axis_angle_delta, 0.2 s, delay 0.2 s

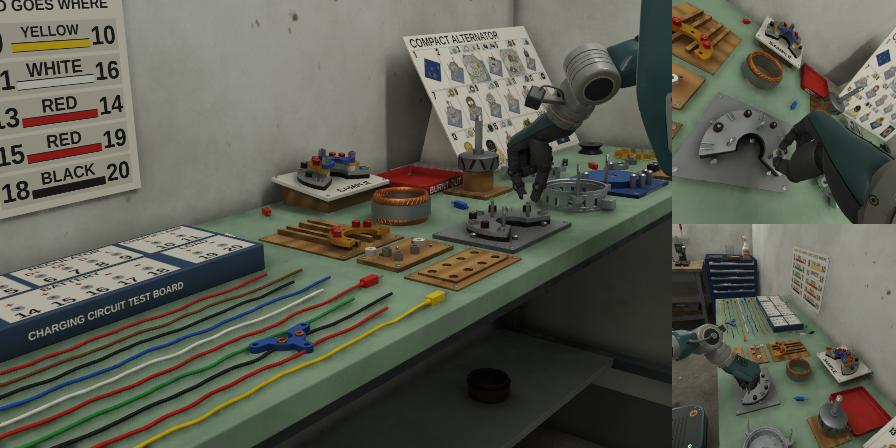R 464 -344 56, -1 0 -100, 97 -23 -1, 4, tips 16 34 124, 16 60 125, 7 45 63, -10 42 56, -22 42 51. Base. Camera -178 815 368, 66 -71 -27, -74 -67 -4

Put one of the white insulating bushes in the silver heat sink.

position: -0.1 0.0 -1.1; gripper: 0.0; thumb: 0.1 1.1 -0.4; index: 0.2 -1.0 -0.3; middle: 0.0 0.0 0.0; ring: 0.0 0.0 0.0; little: 0.0 0.0 0.0
base: 0.0 0.0 0.0
